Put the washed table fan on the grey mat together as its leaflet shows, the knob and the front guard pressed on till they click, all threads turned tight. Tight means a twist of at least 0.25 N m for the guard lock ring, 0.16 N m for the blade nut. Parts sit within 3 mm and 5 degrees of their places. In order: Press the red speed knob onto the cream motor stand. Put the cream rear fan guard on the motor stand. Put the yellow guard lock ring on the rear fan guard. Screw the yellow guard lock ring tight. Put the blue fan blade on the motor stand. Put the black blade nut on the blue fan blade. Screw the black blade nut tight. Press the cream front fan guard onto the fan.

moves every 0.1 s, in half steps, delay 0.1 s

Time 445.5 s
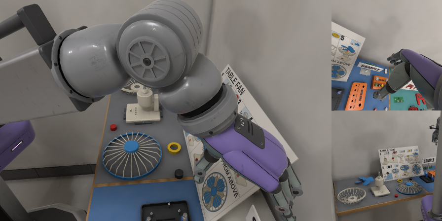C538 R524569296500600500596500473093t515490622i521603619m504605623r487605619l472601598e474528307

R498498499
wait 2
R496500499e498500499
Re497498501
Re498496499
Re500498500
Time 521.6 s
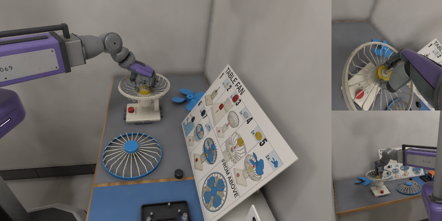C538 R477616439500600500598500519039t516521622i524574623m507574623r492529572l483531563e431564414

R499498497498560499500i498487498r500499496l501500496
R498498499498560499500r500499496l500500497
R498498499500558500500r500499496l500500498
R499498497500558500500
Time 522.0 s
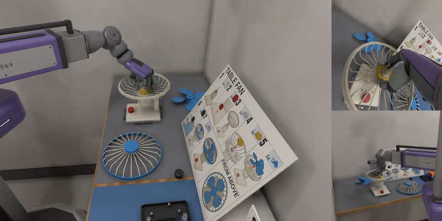C538 R477616438500600500598500480039t515521622i524574623m506574623r492528568l484531558e431564423

R499498497500558500500
R499498497500558500500r500501498
R498498499499558502500
R498498499499558502500
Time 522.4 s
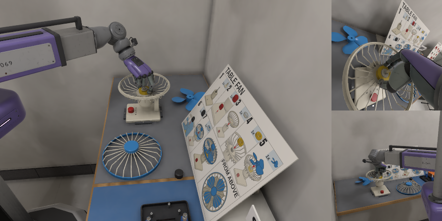C538 R477616438500600501580500441039t515520622i524574623m506574623r492528566l484531557e434565433

R498498499500558500500r499501498
R498498499500558500500
R498498499499558502500
R499498497500492500500t505520495i498488498r500500498
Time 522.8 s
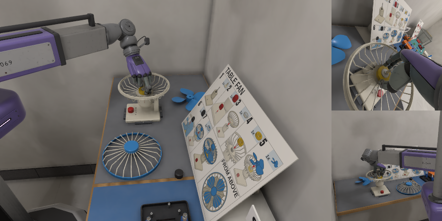C538 R477616438501600500543500410038t512521621i525573623m507574623r492529565l483531557e445565444

hold
Rt507520494
Rt502521494
hold
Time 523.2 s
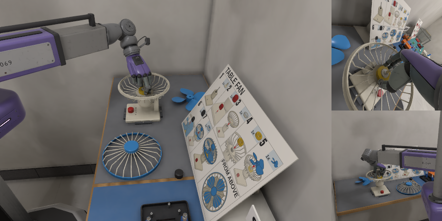C538 R477616438501600500551500414039t516520622i524574623m506574623r492529564l483531557e442565442

Rt501517496i499491499m500491498
Rt500506499i499497500m500497499r500500499
R498498499500498500500t500499500i500501500m500501500r500500501l500500501
R498498499500478500500r499500500l499500500
R500498500500456500500t500499500r500500499l501500500
R499498497501444498500t500499500i500501500m500501500r500500499l501500500
R499498497501444498500t500497500i500502500m500502500
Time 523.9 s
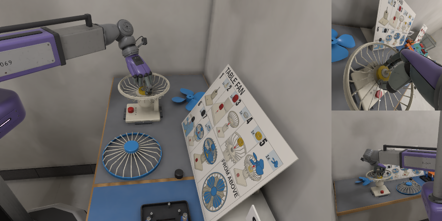C538 R477616439500600500564500423042t516518622i524575623m506576623r492529565l483531557e439565439

R499498497500462500500t499495500i500506500m500505500r500500503l500500502
Rm500506500r499501505l499500508
R498498499501498498500t499498500m500503500r499501505l499500506
Rl500501509
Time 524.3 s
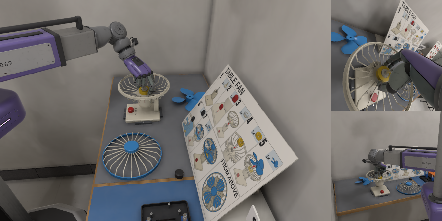C538 R477616438500600500582500443052t516514622i524580623m506581623r492529568l483531559e434565433

Rr500501503
Rr500501503l500501504
Rr500501503l500501502
Rr500501503l500501502
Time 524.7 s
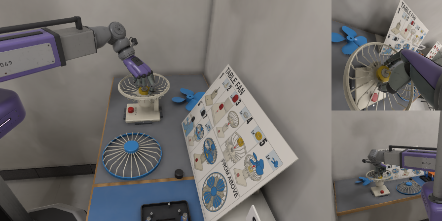C538 R477616439501600500582499443053t515514622i524581623m506582623r492531574l482532567e434565433

Rt500501500i499500500m500498500r500501503l500501504
Rt500504500i499496500m500495500
R501500498t500508500i500492500m500492500
Rt500510500i500490500m500490500
R500498496499500502500t500508500i500495500m501500500
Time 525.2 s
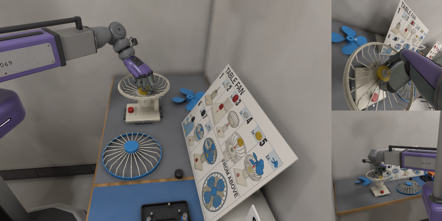C538 R477616439501600500582499443043t515518622i524575623m506577623r492532578l481532570e434565433

R499498497t500500499i500497500m500497499l501500500
Rt501515496i499490499m500489497r500499497l501499498
Rt502528490i498483496m499482494r500499496l502499496
Rt503532488i498481495m499481493r500499496
R499498497502506501500t503535487i498480495m499479493r500499496l502500496
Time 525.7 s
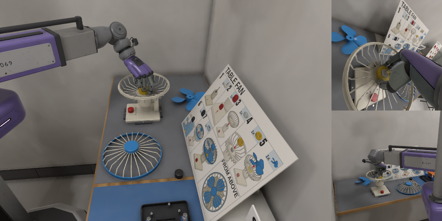C538 R477616438500600500582500443039t515520622i524573623m506574623r492531575l482531567e434565433

R499498497502510501500i497478495r500499496l501499496
R498498499500512500500r500499496l501499496
R498498499500514500500t505535486r500499496l501499496
R499498497500514500500r500499496l501500496
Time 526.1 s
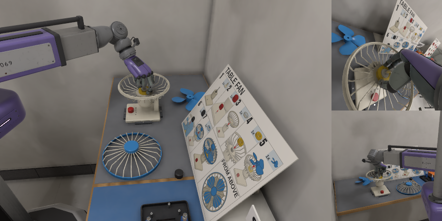C538 R477616438500600500579500439038t514520622i524572623m505573623r492530572l483530563e435565434

R499498497500514500500m501480493r500499496
R497498497500514500500r500499496l500500498
R497498497500514500500t509535486r500500496l500501498
R499498497500512500500
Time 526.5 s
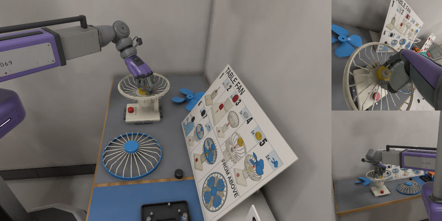C538 R477616438500600500573500431037t511520622i525572623m506574623r492529567l483530559e436565436

R499498497500508500500t511534487r500500497
R497498497500506500500
R497498497499506502500t512533488i497481496m499481494
R499498497499506502500
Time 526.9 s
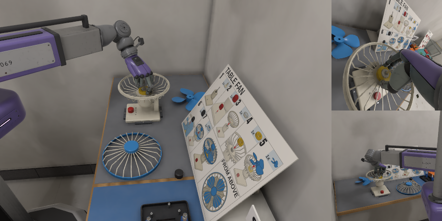C538 R477616438500600500569500427037t510520622i525571623m507573623r492529564l483531557e437565437

R499498497501498498500
Rt513533488
hold
hold
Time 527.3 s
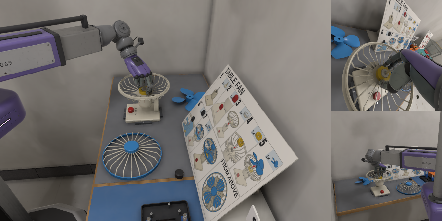C538 R477616438501600500570500428037t512520622i526571623m507573623r492529564l483531557e437565437

Rt513533487i495480495
Rt507518495i497490498m499491497
Rt499500500i501500500m501500500r500500501
Rt500499500i501500500m500501500r500500501
Ri500501500r500500499
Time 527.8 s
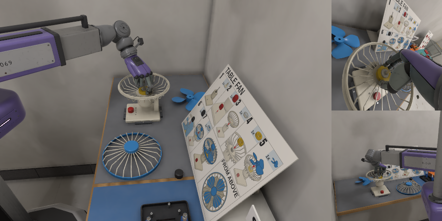C538 R477616438501600500569500428040t511518622i526572623m507574623r492529565l483531557e437565437

Rt501500500m500501500r500500499
Rt501500500i500501500
R500484500t501496500i500505500m500505500r500500501
R500460500t503494500i499509500m500509500r499500503l499501504
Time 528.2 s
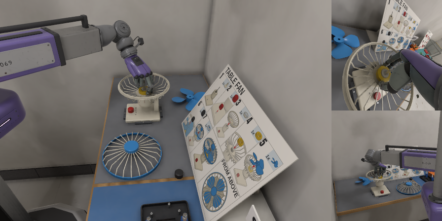C538 R477615438501600500569500428045t512516622i526575623m507577623r493529565l483531557e437564437

R513442505t503493500i498510500m500510500r499502509l500500508
R534434512500498500500m500506499l500500510
R559446526500496500500t501498500m500501499r500501505l500500506
R578474537500494500500r500501503l499501504
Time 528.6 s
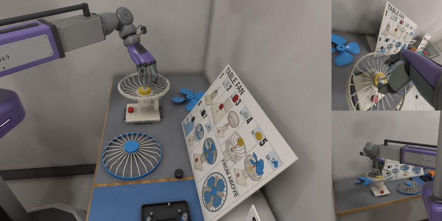C538 R484603442501600500570500429060t515510622i524585623m507586623r492530574l482531566e444554441

R589496541500492500500m500499500r500501503l500501502
R591502542500492500500l500501502
R589504541501492498500l500501503
R589508541501492498500
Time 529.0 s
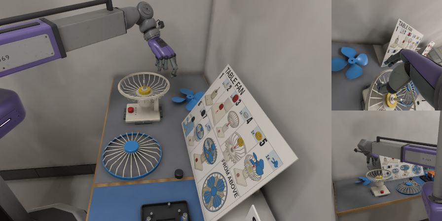C538 R501603450500600500573500432060t515510622i524585623m507585623r492531577l482532568e457553447

R589518541501492498500t500501500
R585530540503490499500
R572548535503486499500
R559568526501484498500
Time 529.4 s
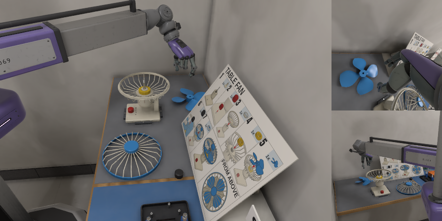C538 R522609460499600500579501438059t515511622i524585623m507585623r492531578l482533570e478559457

R539584516501484498500
R522590510500486500500
R507578505500488500500
R500560500503490499500
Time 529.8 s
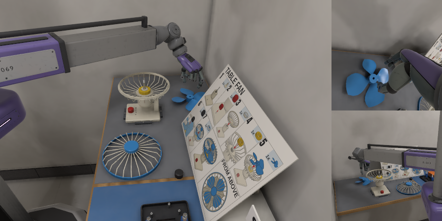C538 R528627463499600499585500447059t515511622i524585623m507585623r492531578l482533570e483574458

R496534499503494499500
R496514499
hold
hold
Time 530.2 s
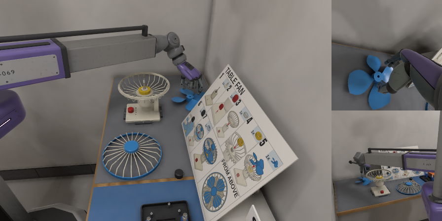C538 R528632463499600500586501449059t515511622i524585623m507585623r492531578l482533570e483579457

hold
Rt500499500m500499500
Rt500495501i498505499m499489498
R499498497t500488501i495512497m498477492
Rt500483500i494516496m499464479
Rt500484499i494513496m500467473
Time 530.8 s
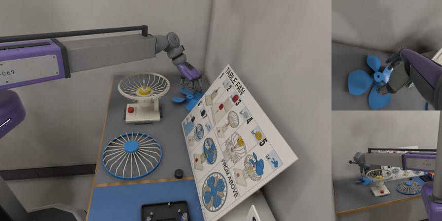C538 R528632463500600500586501449064t515500623i519596621m504560613r492531578l482533570e483579457

hold
Rm501492490
Rm501495492
Rm501496493
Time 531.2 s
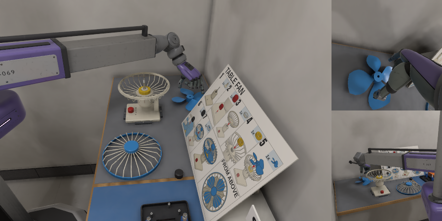C538 R528632463500600500586501449066t515490622i516603618m506539592r492531578l482533570e483579457

Rt501504500i500497501
Rt501508500i500494502
Rt500510500i499491503
Rt500511500i500492502
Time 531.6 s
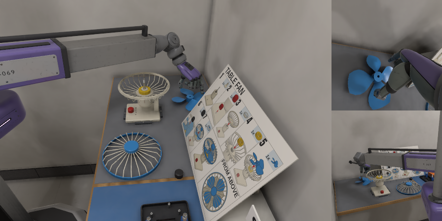C538 R528632463500600500586501449057t515496622i516599620m507536587r492531578l482533570e483579457

Rt500511500i500494501
Rt500511500i500494501
R498506499t500510500i500495501
R496522500t500507500i500493501
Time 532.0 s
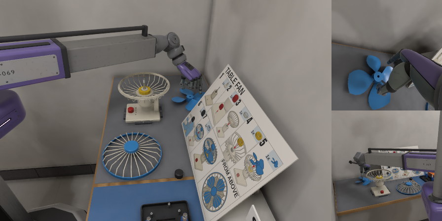C538 R528633463499600500586501449037t515511622i515589622m507536587r492531578l482533570e483579457

R496532500500498500500t500505500i500491501
R498534499t500498500i500490501
R498528499t500507499i501480499m500499497r500499497l501499498
R498524499t500495500i500498500m499500500r499500500l501500501
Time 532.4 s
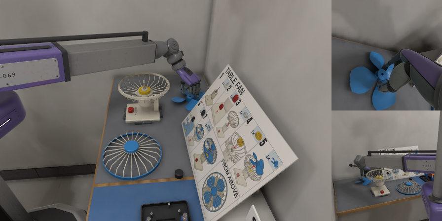C538 R527639463499600500586501450029t515514622i516579623m507536587r492531578l482533570e482584457

R498518499t500498500i499504500m500501501
Rt500500501r500500501
Rt500503500
hold
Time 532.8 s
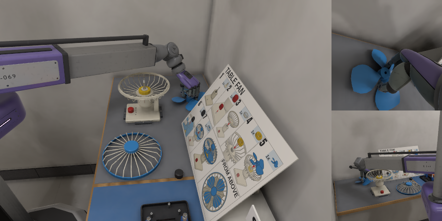C538 R527643463499600500586501450028t515515622i515579623m507537587r491531578l482532571e482588457

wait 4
Rt500503500
Rt500506500i500496500
Rt500509500i500493500
Rt500509500i500492500
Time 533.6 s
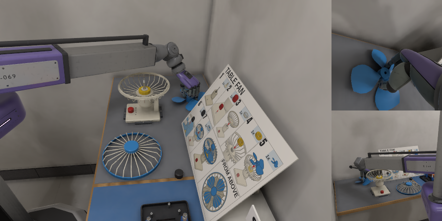C538 R527643463499600500586501450022t515520622i515577623m507537587r492531578l482532571e482588457

Rt500508500i500493500
Rt500504500i501492499
Rt500501499
Rt500507497i501488498m500499497r500499497l501500498
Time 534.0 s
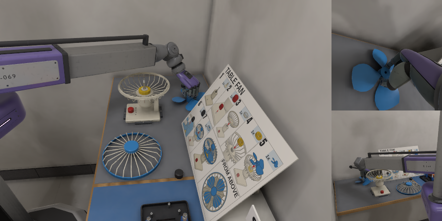C538 R527643463499600500586501450014t515525623i515569623m507537587r492531578l482532571e483588457

Rt502514495i502485497m500498496r500499496l501499496
Rt502516495i502485497m500498496r500499496l502499496
Rm500498496r500499496l502499496
Rm500498496r500499496l502499496
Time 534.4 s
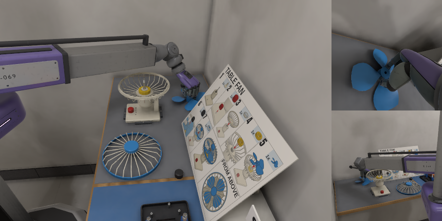C538 R527643463499600500586501450011t516526621i515568623m507535582r492530574l483531566e482588457

Rt500514496i502485497m500498496r500499496l501499496
Rm500499496r500499496l501499496
Rm500499496r500499496l501500497
Rm500499496r500499496l500500497
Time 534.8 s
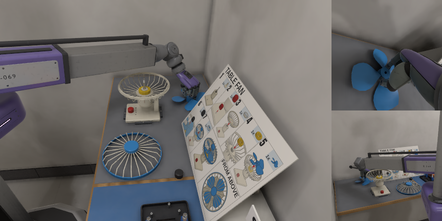C538 R527643463499600500586501450010t516526621i515568623m507533577r492529570l484530560e482588457

Rm500499496r500499496
R499496497m500499496r500500496l500501498
hold
Rm500500497r500500497
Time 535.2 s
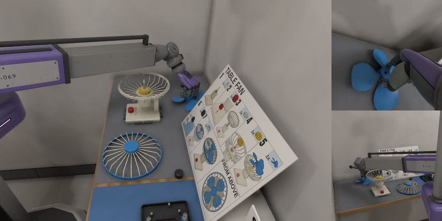C538 R527643463499600500586501450010t516526621i515568623m507532573r492528566l483530558e483588457

hold
hold
R498468499
R498436499
R496410499
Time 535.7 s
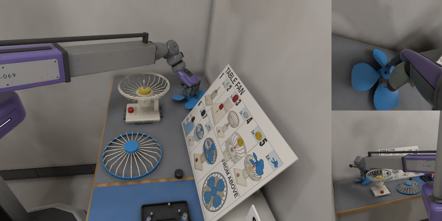C538 R527636463500600500586501450010t516526621i515568623m507532571r492528565l483531557e482582457

R496394499
R494386498
R490388498500502500500
R474394495500504500500
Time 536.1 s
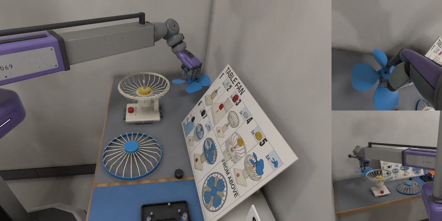C538 R527616463499600500586501450010t516526621i515568623m507532571r492528565l483531557e482567457

R457408490498506499500
R431436474498506499500
R409464458500504500500
R400480446500504500500
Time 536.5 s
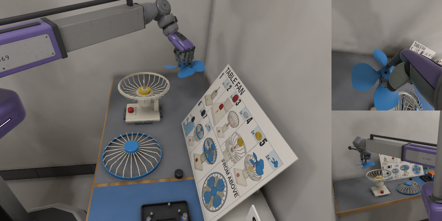C538 R513599458500600500584500446010t516526621i515568623m507532571r492528565l483531557e468550453

R399486444
R399488444499502502500
R402488443499504502500
R406488444
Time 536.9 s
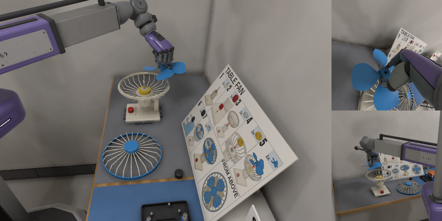C538 R494596448500600500583500445010t516526621i515568623m507532571r492528565l483531557e453548444

R410492448499502502500
R434504461499502502500
R462516475
R483514489
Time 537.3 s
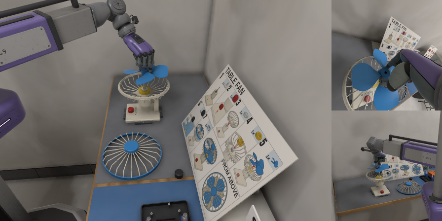C538 R477597438500600500582500443010t516526621i515568623m507532571r492528565l483531557e435549433

R495506496
hold
hold
hold
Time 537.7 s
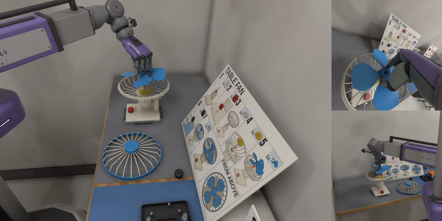C538 R477598438500600500582500443010t516526621i515568623m507532571r492528565l483531557e434549433

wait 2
R499500497500498500500
R499502497500494500500
R498504499500492500500
R498506499500492500500
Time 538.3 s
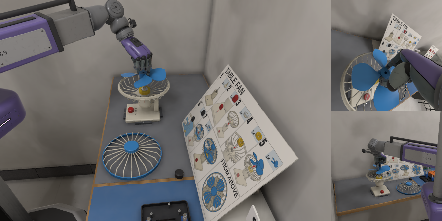C538 R477598438500600500584500446010t516526621i515568623m507532571r492528565l483531557e434550432

R498508499501492498500
R499508497
R499508497
R501510498
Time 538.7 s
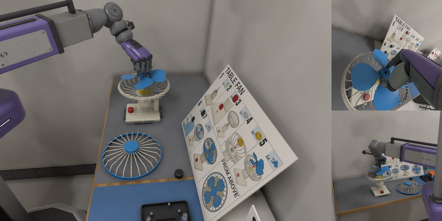C538 R477601438500600500586500449010t516526621i515568623m507532571r492528565l483531557e433552431

R501510498
R499508497
R499508497
R499508497
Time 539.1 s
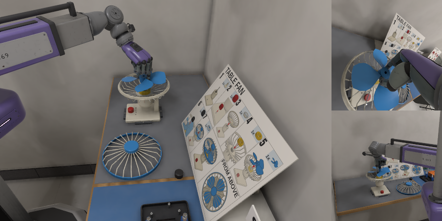C538 R477603438500600500586500449010t515526621i515568623m507532571r492528565l483531557e433553431

R498508499
R498510499
R499510497
R499510497
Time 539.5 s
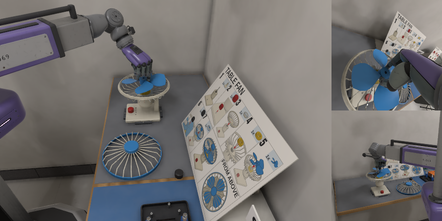C538 R477605438500600500586500449010t515526621i515568623m507532571r492528565l483531557e433555431

R499508497
R501508498
R498508499
R498510499
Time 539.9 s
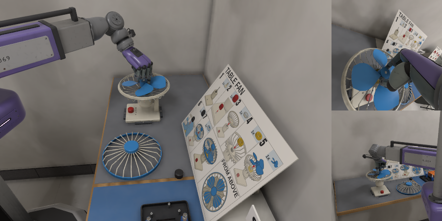C538 R477607438500600500586500449010t515526621i515568623m507532571r492528565l483531557e433557431

R499510497
R499510497
R499508497
R499498497
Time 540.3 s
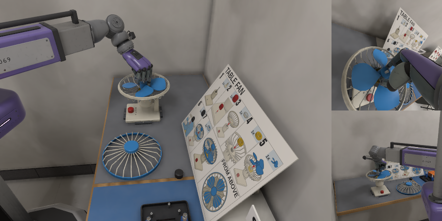C538 R477610438501600500586500449009t516526621i515568623m507532571r492528565l483531557e433559431

Rt499512497i502484497m500500499r500501498
Rt500513496
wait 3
Rt500512497i502486498
Rt500505499i501494499r500500499
Rt500499500i500501500r500500501l500500501
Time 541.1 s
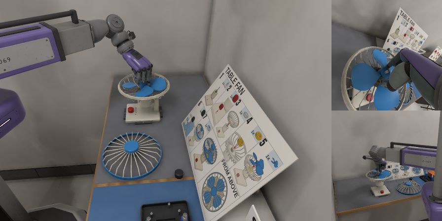C538 R477609438500600500586500449010t515526621i515568623m507532570r493529564l483531557e433559431

Rr499500500l499500500
Ri500501500r500500499l500500499
R500494500t500499500i500501500r500500499l501500500
R501470498t500498500i500502500l501500500
R502446490499498502500t500494500i500507500m500500503r500500503l500500502
R513444460497488503500t500494500m500501507l499501505
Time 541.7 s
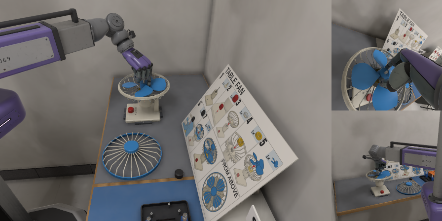C538 R477607438500600500586500449013t515523622i515571623m507532570r493529564l483531556e433557431

R526460431495476502500r499502509l500499508
R534488408495468502500m499503510l500501507
R534512402492464504500r499501504
R536524396490464503500r500501503l500501502
